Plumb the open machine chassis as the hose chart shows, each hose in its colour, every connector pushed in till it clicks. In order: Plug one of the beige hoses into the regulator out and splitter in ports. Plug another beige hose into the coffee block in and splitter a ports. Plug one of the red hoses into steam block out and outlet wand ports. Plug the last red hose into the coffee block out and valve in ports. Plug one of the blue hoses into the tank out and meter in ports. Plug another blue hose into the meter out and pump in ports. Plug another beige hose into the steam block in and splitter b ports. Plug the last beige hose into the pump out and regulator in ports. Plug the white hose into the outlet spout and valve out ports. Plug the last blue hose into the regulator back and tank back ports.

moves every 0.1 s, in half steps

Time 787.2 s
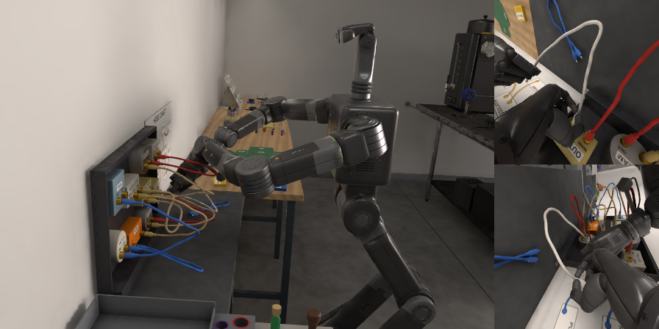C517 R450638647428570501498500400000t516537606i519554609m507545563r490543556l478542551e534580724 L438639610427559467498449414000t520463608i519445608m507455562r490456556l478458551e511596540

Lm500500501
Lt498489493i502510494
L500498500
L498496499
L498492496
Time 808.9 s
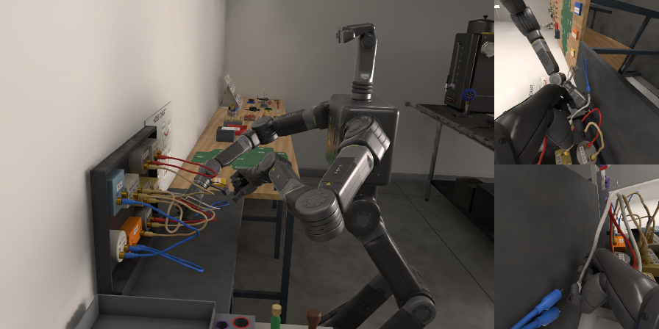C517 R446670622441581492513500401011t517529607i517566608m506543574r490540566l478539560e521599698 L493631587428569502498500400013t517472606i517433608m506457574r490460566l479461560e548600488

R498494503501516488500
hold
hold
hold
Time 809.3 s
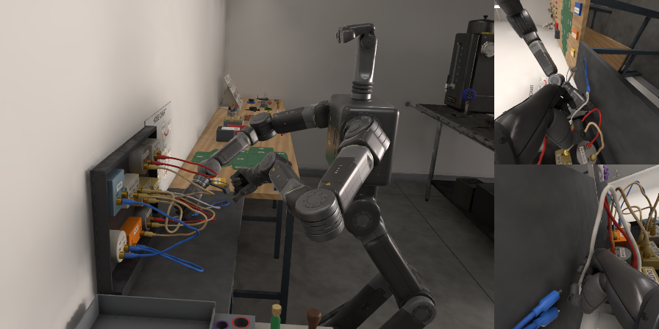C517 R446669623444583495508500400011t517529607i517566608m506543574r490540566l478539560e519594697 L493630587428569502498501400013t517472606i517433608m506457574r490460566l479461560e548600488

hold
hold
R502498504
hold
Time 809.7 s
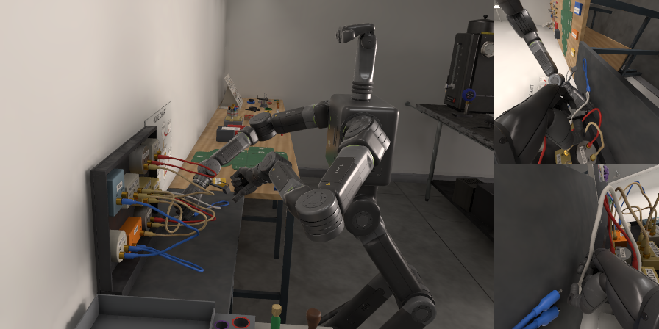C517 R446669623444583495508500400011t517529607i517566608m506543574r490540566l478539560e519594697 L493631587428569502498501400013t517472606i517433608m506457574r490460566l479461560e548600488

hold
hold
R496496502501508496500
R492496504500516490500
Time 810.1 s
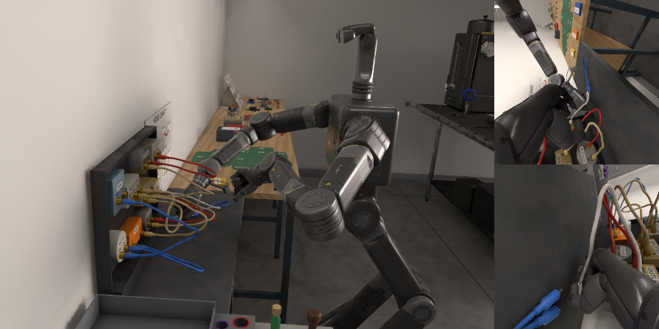C517 R446669624445584498504500400011t517529607i517566608m506543574r490540566l478539560e519594697 L493631587428569502498500400013t517472606i517433608m506457574r490460566l479461560e548600488

R489494504500520490500
R491496506500522490500
R492494504500522490500
R492494504499520492500e482466477
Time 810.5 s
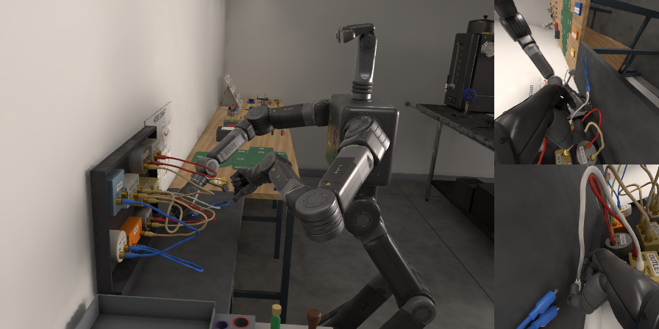C517 R444669625452588505489500401011t517529607i517566608m506543574r490540566l478539560e516588694 L493631587428569502498501400013t517472606i517433608m506457574r490460566l479461560e548600488

R495496504499512494500
hold
hold
hold
Rt500503500i500497500
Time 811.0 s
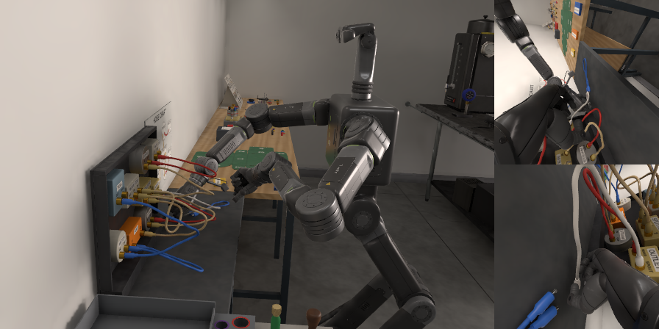C517 R443669625454588507486500401011t517529607i517566608m506543574r490540566l478539560e515585692 L493631587428569502498501400013t517472606i517433608m506457574r490460566l479461560e548600488

Rt501505500i501495500
Ri501495500
Rt500503500i501495500
Ri501495500
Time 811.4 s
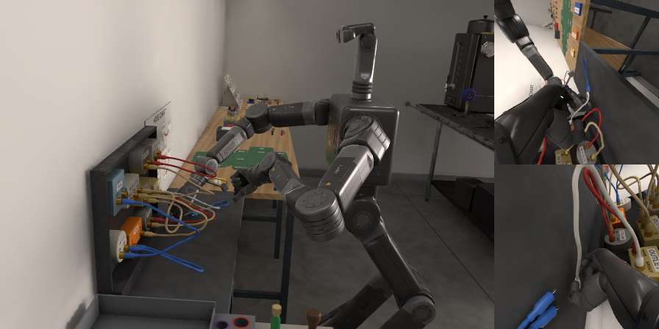C517 R443669625454588507486500401002t518534607i519559608m506543574r490540566l478539560e515585692 L493631587428569502498501400013t517472606i517433608m506457574r490460566l479461560e548600488

Ri500495500
Rt500502500i500495500
Rt500503500i500495500
Rt500501498i500497498
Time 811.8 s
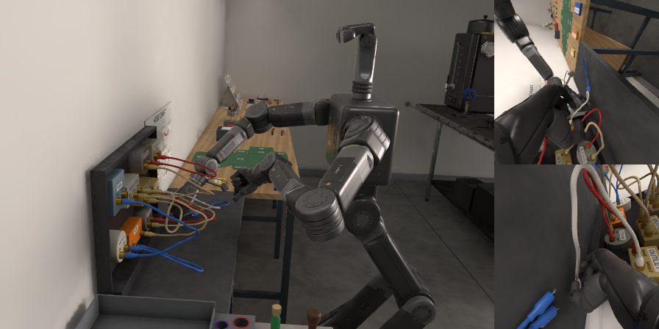C517 R443669625454588507486500401000t517535608i519555609m506543574r490540566l478539560e515585692 L493631587428569502498501400013t517472606i517433608m506457574r490460566l479461560e548600488

Rt501509494i502491494m500500498r500500498l501500498
Rt502515491i503486490m500500497r500500497
Rt502516491i503485490m500500497l501500497
R503494502i503486491m500500497r500500497
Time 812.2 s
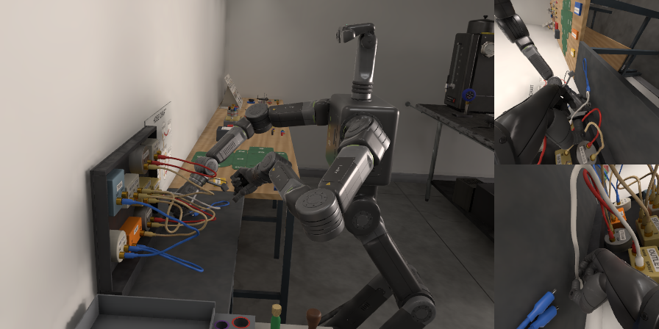C517 R443669625454588507486500401000t518536605i519553607m506543571r490540563l479539557e515585692 L493631587428569502498501400013t517472606i517433608m506457574r490460566l479461560e548600488

R508480503t501513494i502488493m500500497r500500497l500500498
R514462505500496500500t501508496i501492496m500500497l500500498
R520440507500490503500t500506497i501493497m500500497r500500497l500500498
R524424511500482503500t501507497m500500497l500501498
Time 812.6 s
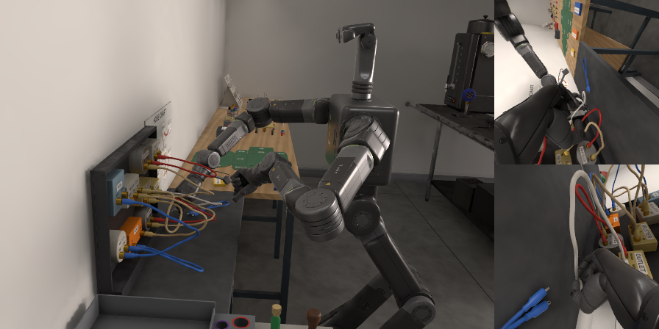C517 R446660626452588505490500400000t517535606i519554608m507543567r491540560l479540554e515580695 L493631587428569502498501400013t517472606i517433608m506457574r490460566l479461560e548600488

R523414512499476504500m500500497r499500497l500501498e519472549
R522412511498474506500t501509496i502491495m500500497l500501498e521476548
R516408505498480509500t501511495i502490494m500501498r500501498l500501498e519474539
R512406501497484510500t501512494i502488493e516468532
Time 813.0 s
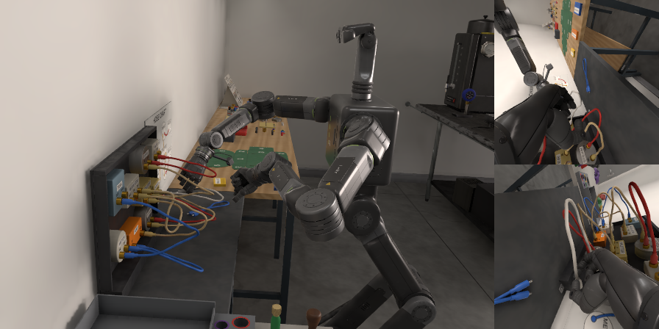C517 R449642627448585496506499400000t517536606i520553608m507544564r490541557l478541552e519574705 L493630587428569502498500400013t517472606i517433608m506457574r490460566l479461560e548600488

R507404498494490511500t501513493i501488492m500501499r500501499l500501499e514464525
R505406494493494512500t501511495i501489494r500501499
R504406488492498511500t501508496i501492495
R501408481492502511500r499502499
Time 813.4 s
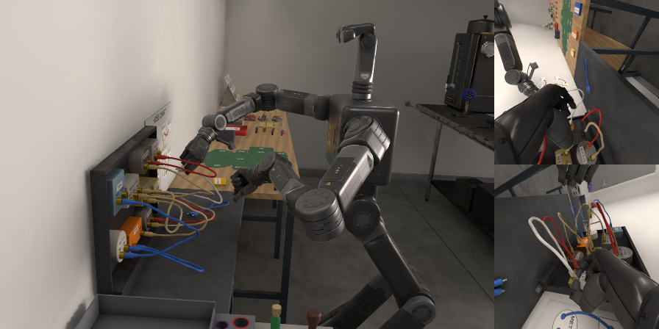C517 R450623625441580490510495401000t517536606i519553608m507545563r490542556l478542551e522566710 L493631587428569502498501400013t517472606i517433608m506457574r490460566l479461560e548600488

R500414470491504508500e500452493
R498418459490506507500i502491495e496448482 Le497494498
R493432445486510505500t502509496e488446466
R487446440485514506500e486438455
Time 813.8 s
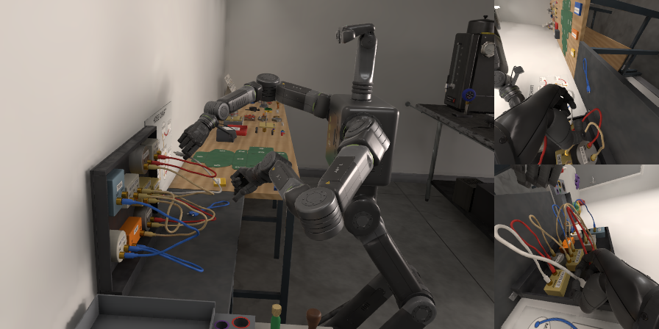C517 R448607616437576487505487401000t517536606i521553608m507545563r489543556l478542551e522556707 L493630587428569502498500400013t517472606i517433608m506457574r490460566l479461560e547599488

R482470447490516507500t501510495e483444445
R481486459492514507500i500490494
R489496477
R496498492t502510495
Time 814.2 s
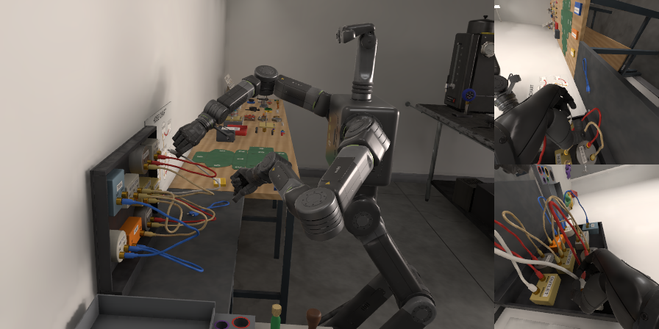C517 R444605608433574489498483401000t517536606i519553608m507545563r489543556l478542551e519548698 L493631587428569502498501400013t517472606i517433608m506457574r490460566l479461560e547599488

Ri502489493
Rt502511495
hold
hold
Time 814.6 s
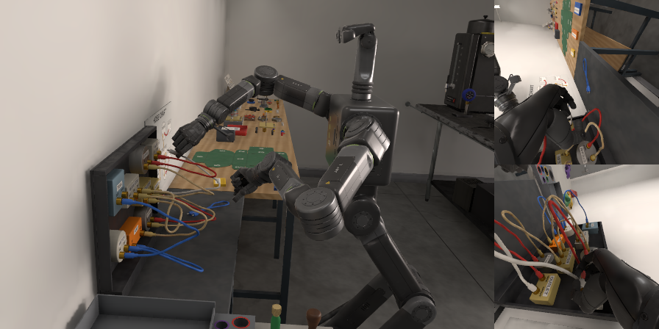C517 R444605608433573489498483401000t517537606i520553608m507545563r489543556l478542551e519548698 L493630587428569502498501400013t517472606i517433608m506457574r490460566l479461560e547599488

Rt502512494i501488492
R503498502498500499500
R500500503499500492500e498504499
R498504503499500484500
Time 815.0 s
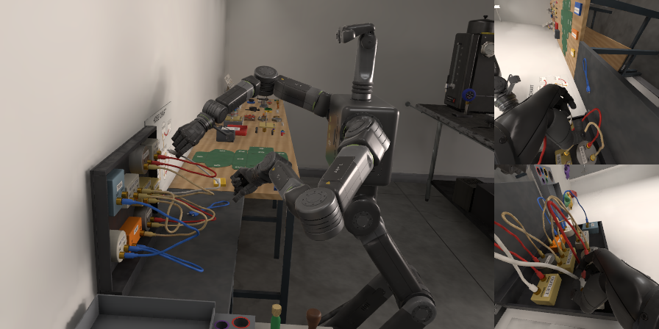C517 R444605608435575489497483402000t517537606i520553608m507545563r489543556l478542551e518548698 L493631587428569502498501400013t517472606i517433608m506457574r490460566l479461560e547599488

R496506502500500480500t502513494i501487492
R492506504498500479500t502513493
R489506504498498479500i502487491
R490506503499498482500i502486491
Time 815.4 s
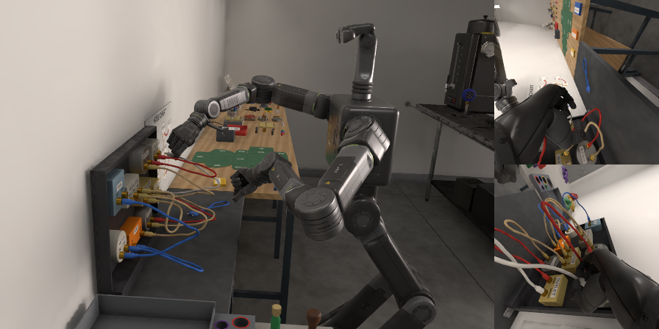C517 R442608609448585488495483402000t517537606i519553608m507545563r489543556l478542551e516557697 L493631587428569502498501400013t517472606i517433608m506457574r490460566l479461560e547599488

R496502502
Rt503514493
Rt503514492
Rt503515492i503485490
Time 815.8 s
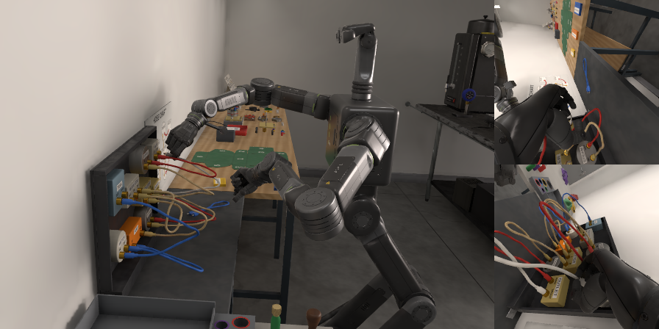C517 R442608609450586487495483402000t517537606i519553608m507545563r489543556l478542551e516559697 L493630587428569502498501400013t517472606i517433608m506457574r490460566l479461560e547599488

R502498501498500499500
R497498500
R492498501
R493498502
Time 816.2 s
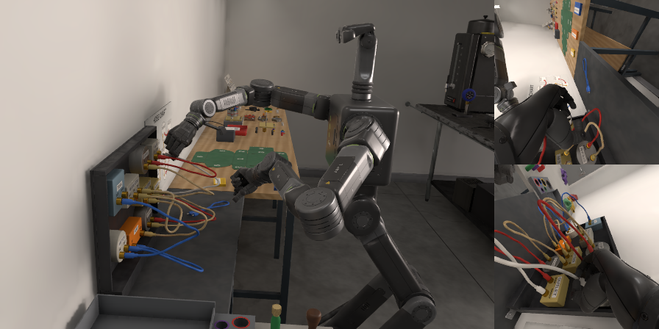C517 R441608609451586487495482402000t517537606i519553608m507545563r489543556l478542551e515560696 L493631587428569502498501400013t517472606i517433608m506457574r490460566l479461560e547599488

hold
hold
R502496501
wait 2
R497498500
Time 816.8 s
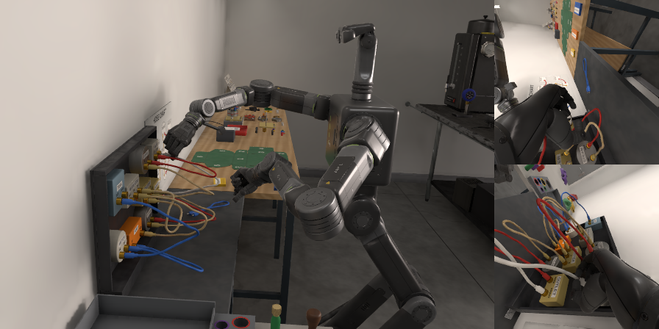C517 R440608609451586487495482402000t517537606i519553608m507545563r489543556l478542551e515560696 L493631587428569502498501400013t517472606i517433608m506457574r490460566l479461560e547599488

R493496502502500501500
R493494502
R494492501
R494488501499500504500
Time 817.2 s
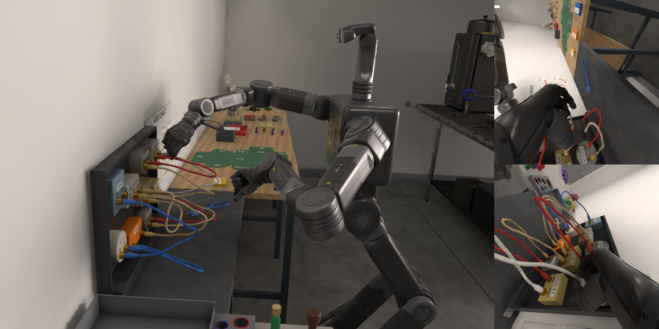C517 R439607609450586487495483402000t517537605i519553608m507545563r489543556l478542551e515561695 L494630587428569502498501400013t517472606i517433608m506457574r490460566l479461560e547599488

R496486502501500508500
R495486504502502514500
R496486502501502518500
R496488502499502524500
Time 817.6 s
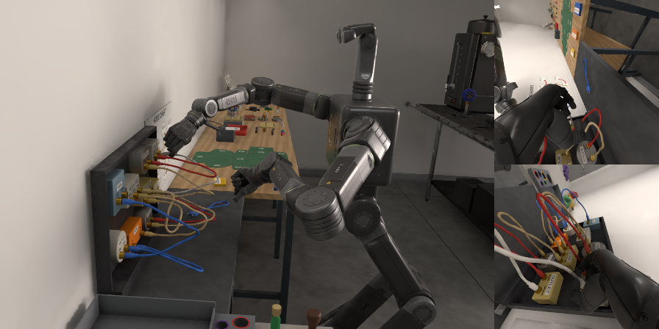C517 R439606609443582489496484401000t517537605i520553607m507545563r489543556l478542551e515558696 L494630587428569502498501400013t517472606i517433608m506457574r490460566l479461560e547599488

R498490503499502524500e508462503
R498494503500502517500e506468499
R497494500500500507500
hold
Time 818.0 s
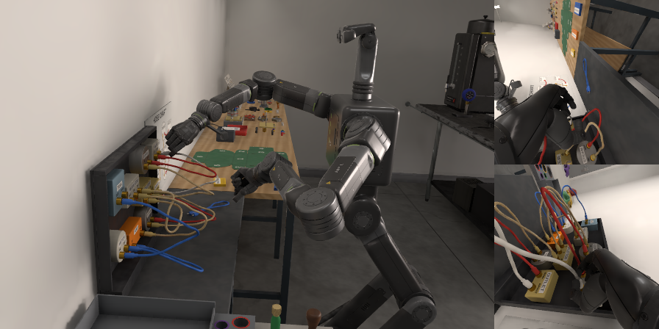C517 R439604608434574489498483401000t518537606i520553607m507545563r489543556l478542551e517553696 L494630587428569502498501400013t517472606i517433608m506457574r490460566l479461560e547599488

hold
R496498505
R491498506499502504500t502520488i503482487
R485496506500502507500i504481487
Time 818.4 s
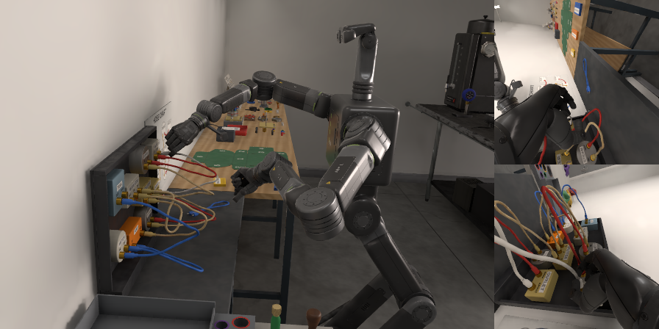C517 R438604609433573489497483402000t518537605i520553607m507545563r489543556l478542551e517553696 L494630587428569502498501400013t517472606i517433608m506457574r490460566l479461560e547599488

R480496507t503521487
R478496509
R477496511
hold
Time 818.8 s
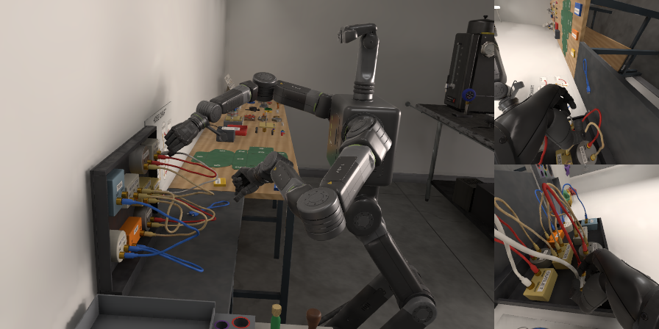C517 R438604609432573489498483401000t519537604i519552605m507545563r489543556l478542551e516554696 L494630587428569502498501400013t517472606i517433608m506457574r490460566l479461560e547599488

hold
R481496509t502520489
R481496509499502502500
hold
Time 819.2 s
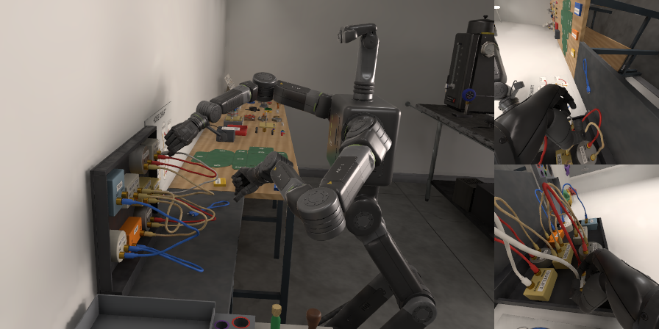C517 R438605609432573489498483401000t519537604i519552605m507545563r489543556l478542551e516554696 L494630587428569502498501400013t517472606i517433608m506457574r490460566l479461560e547599488

hold
R481496506498502503500t502521489
R480498503t502521488
R474496505
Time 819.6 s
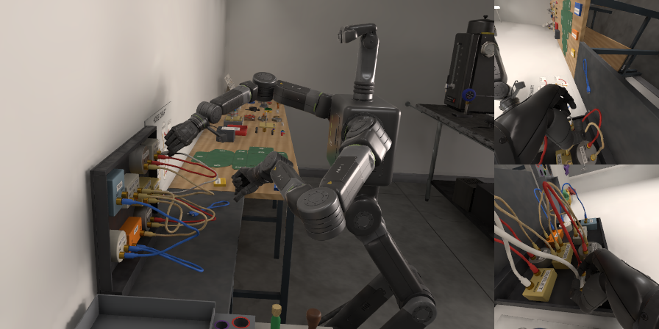C517 R437605609431572488498482402000t519537604i520552605m507545563r489543556l478542551e516554696 L494630587428569502498501400013t517472606i517433608m506457574r490460566l479461560e547599488

R466496509i504481489
R460494513t502521489
R456492515
R459490515
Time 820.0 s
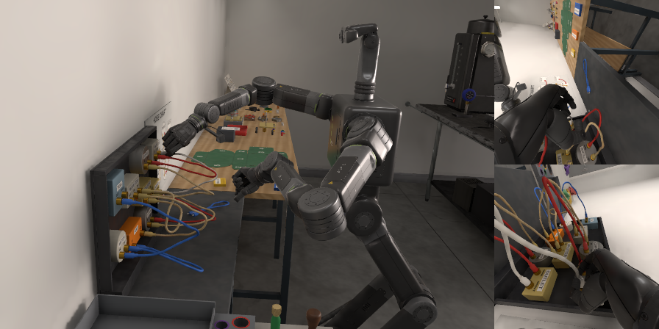C517 R436606609432572488498483402000t519538602i520552603m507545563r489543556l478542551e515558696 L495630587428569502498501400013t517472606i517433608m506457574r490460566l479461560e547599488

R466488515
R479488512t501520491
R490490507e506468499
R491490506e504468495
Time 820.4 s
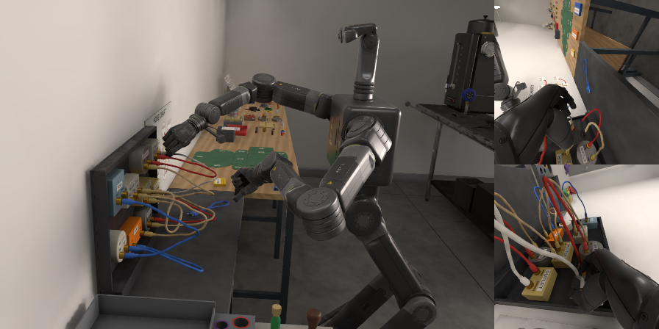C517 R436605609431572489498482402000t519538604i520552605m507545563r489543556l478542551e516555696 L494630587428569502498501400013t517472606i517433608m506457574r490460566l479461560e547599488

R491492506t502520489e501490498
Re500504503
hold
hold
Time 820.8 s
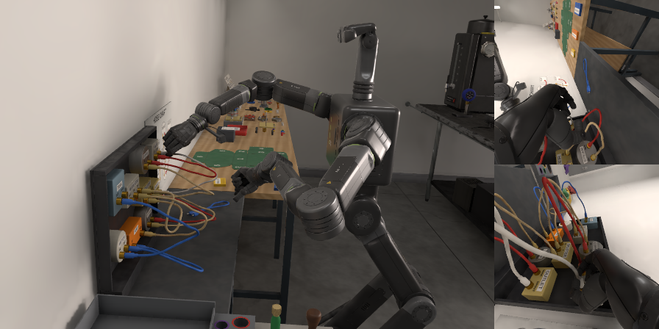C517 R436605609431572489498482402000t519537604i520552605m507545563r489543556l478542551e516553695 L494630587428569502498501400013t517472606i517433608m506457574r490460566l479461560e547599488

Rt501518490i503484490m500500501r500500501
Rt500508497i501495497m500498503l500500502
Rt499495502i499509502m500499509r500498505l501497505
Rt499490504i498514503m500501508r500497509l501497507
Rt498488504i497515503m500500506
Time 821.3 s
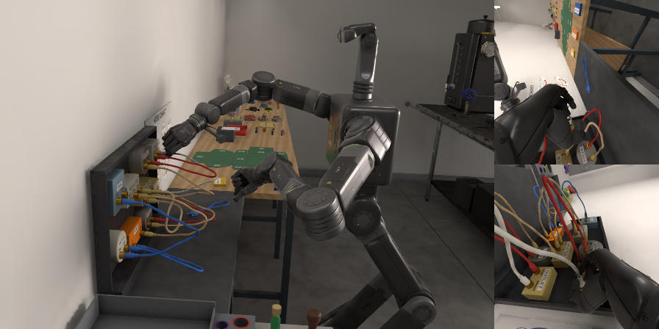C517 R435605609431571489497482402004t518533606i519560607m507544571r490541561l478539556e516553695 L494630587428569502498501400013t517472606i517433608m506457574r490460566l479461560e547599488

Rt499493501i498511501m500500504l500500504
R504500501500500500500t499498499r500500502
R504498498t500501499i499504501
R510488497l501500500
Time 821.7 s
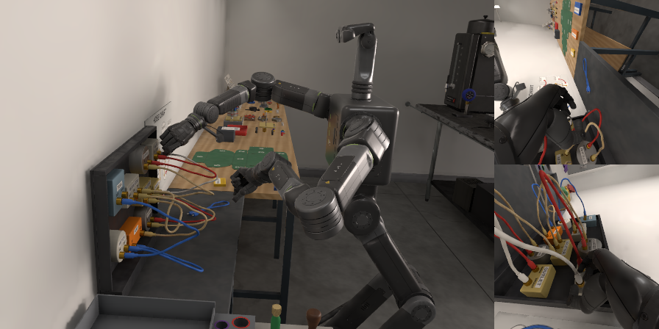C517 R434605610431571489497482402015t517527607i517569607m507544574r490540566l478539560e516554696 L493630587428569502498500400013t517472606i517433608m506457574r490460566l479461560e547599488

R520468500
R529456521502506501500i500499500e524442518
R536458556503514500500i500497500e536446542
R541478583503522500500i501496500e542482568
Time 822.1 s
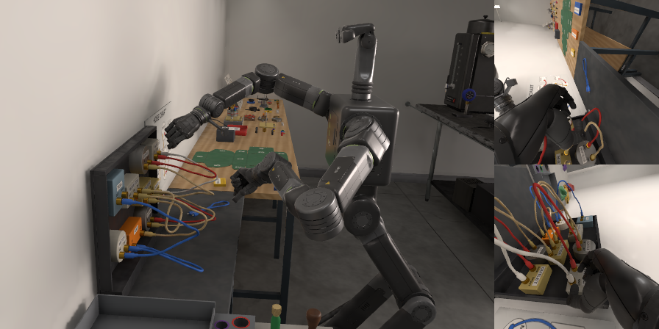C517 R438599612430571491495483402014t517527606i517570608m507544574r490540566l479539560e520545700 L493631587428569502498501400013t517472606i517433608m506457574r490460566l479461560e547599488

R543500597504528501500
R543522597506532499500
R541534590506536499500
R542542581506538499500
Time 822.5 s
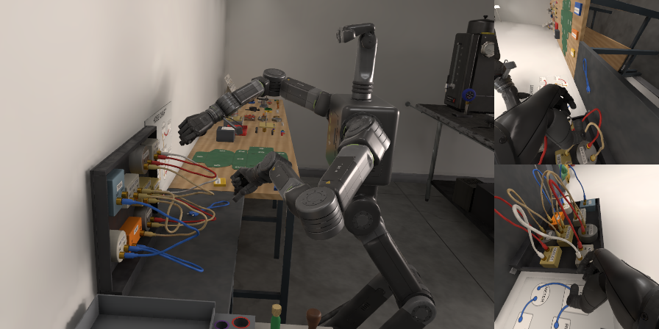C517 R447601634431571510472486405013t517527606i518566608m507544574r490540566l479539560e529553716 L493631587428569502498500400013t517472606i517433608m506457574r490460566l479461560e547599488

R544546575507538500500
R543548569507536500500
R543550567506536499500e521530525
R542552564506538499500
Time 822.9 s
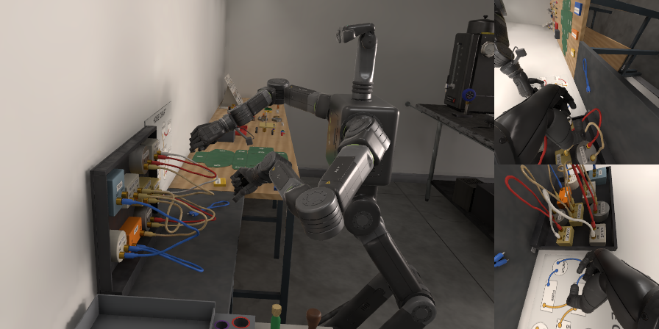C517 R456611650436571531448490415013t517527606i518566608m507544574r490540566l479539560e534562724 L493631587428569502498501400013t517472606i517433608m506457574r490460566l479461560e547599488

R542554561507538498500
R543558557505536496500
R545564553505536496500
R549568549505536496500
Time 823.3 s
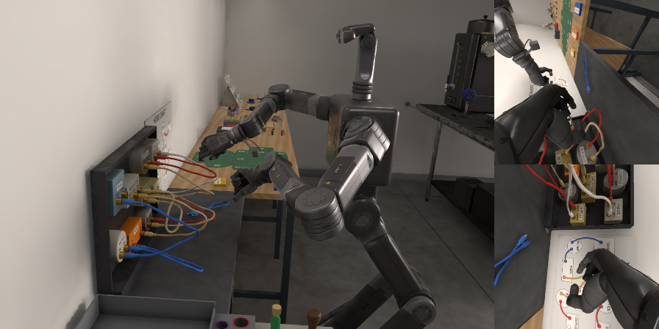C517 R465624662448570548427494431013t517527606i518566608m507544574r490540566l479539560e536569726 L493630587428569502498500400013t517472606i517433608m506457574r490460566l479461560e547599488

R553574546505538496500e495538494
R553580542505536496500e491540488
R552584534505534496500e488546483
R550588530504530495500
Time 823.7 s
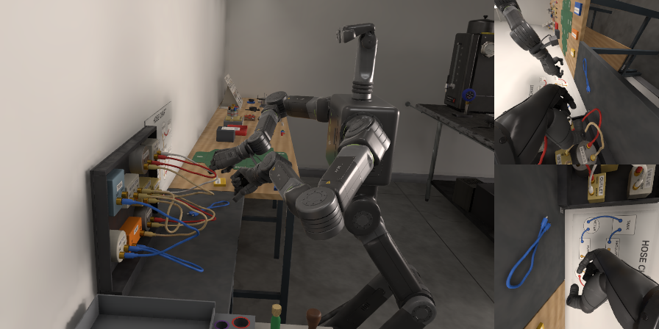C517 R475638671462570561414497449013t517527606i518566608m507544574r490540566l479539560e535578725 L493630587428569502498500400013t517472606i517433608m506457574r490460566l479461560e547599488

R548588526504526495500
R539582521502518497500
R525568513e498536486
R514544508502504501500
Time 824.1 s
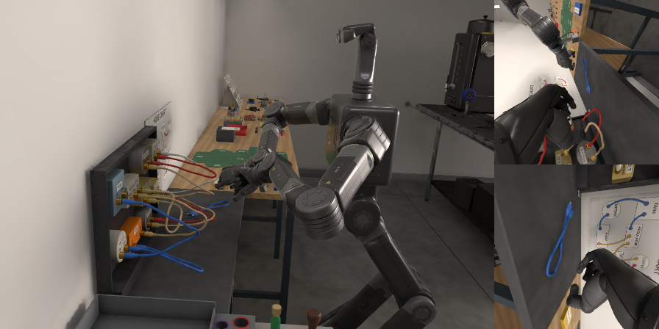C517 R484656676474569567407500464013t517527606i518566608m507544574r490540566l479539560e535588722 L493631587428569502498500400013t517472606i517433608m506457574r490460566l479461560e547599488

R506518502
R503504500500500500500
hold
hold
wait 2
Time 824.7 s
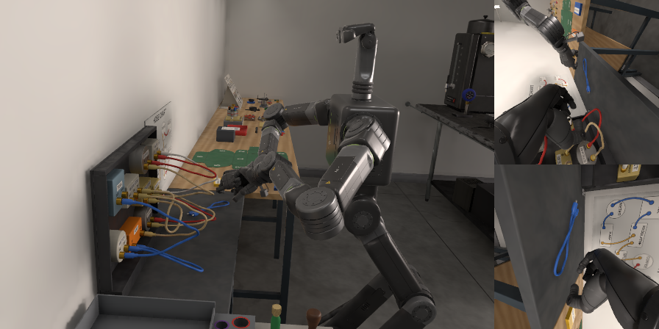C517 R485660677474569568406500465013t517527606i518566608m507544574r490540566l479539560e535589722 L494630587428569502498500400013t517472606i517433608m506457574r490460566l479461560e547599488

R500498500
R498498499
hold
R500498500
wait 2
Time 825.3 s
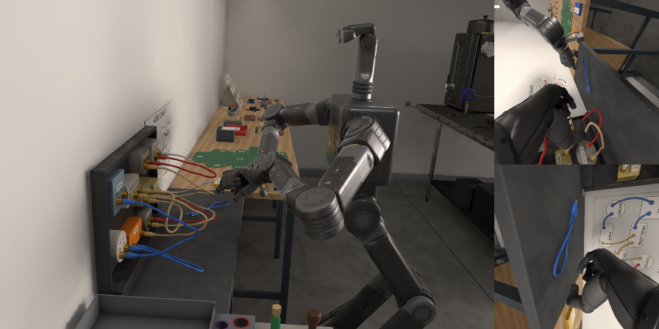C517 R485660677474569568407500465013t517527606i518566608m507544574r490540566l479539560e535589722 L494630587428569502498500400013t517472606i517433608m506457574r490460566l479461560e547599488

R500516503497492498500i500499500
R500534503495484496500t500503499i500495498m500500499r500500499l500500499
R502540504492478497500t500501500i500498500m499500500r501500500l500500501
R500534503492478497500t500503499i500496499m500500499l500500499
